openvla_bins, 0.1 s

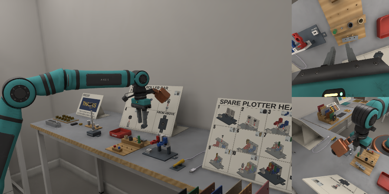R -18 127 1342, 8 98 17, -60 -9 80, 33. Camera 491, -8 -98 -18

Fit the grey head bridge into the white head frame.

127 135 136 128 128 128 76
